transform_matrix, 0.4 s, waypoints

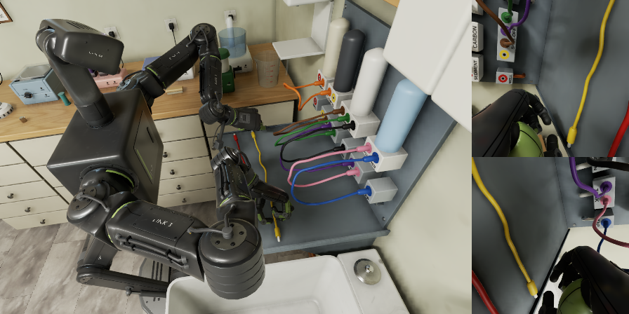R 422 -204 43, 3 -61 -79, 100 9 -3, 6, tips 18 32 106, 18 63 108, 7 43 75, -10 40 66, -22 39 59. L 425 198 49, 20 58 -79, -96 27 -4, 7, tips 18 -31 106, 18 -63 108, 6 -44 74, -10 -40 66, -22 -39 59. Base. Camera 329 -544 676, 2 70 -72, 99 -12 -9
right matrix: -0.087 0.996 0.028 0.422 0.784 0.086 -0.615 -0.204 -0.615 -0.032 -0.788 0.043; gripper: 0.006; thumb: 0.018 0.032 0.106; index: 0.018 0.063 0.108; middle: 0.007 0.043 0.075; ring: -0.010 0.040 0.066; little: -0.022 0.039 0.059
left matrix: -0.189 -0.961 0.202 0.425 -0.764 0.273 0.584 0.198 -0.617 -0.044 -0.786 0.049; gripper: 0.007; thumb: 0.018 -0.031 0.106; index: 0.018 -0.063 0.108; middle: 0.006 -0.044 0.074; ring: -0.010 -0.040 0.066; little: -0.022 -0.039 0.059
base: 0.000 0.000 0.000

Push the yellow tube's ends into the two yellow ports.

right matrix: -0.004 1.000 -0.014 0.410 0.800 -0.005 -0.599 -0.203 -0.599 -0.014 -0.800 0.033; index: 0.018 0.062 0.108; ring: -0.010 0.040 0.065; little: -0.021 0.039 0.059
left matrix: -0.029 -0.999 0.031 0.414 -0.797 0.042 0.603 0.203 -0.604 -0.007 -0.797 0.036; index: 0.018 -0.062 0.108; middle: 0.007 -0.044 0.075; little: -0.021 -0.039 0.059
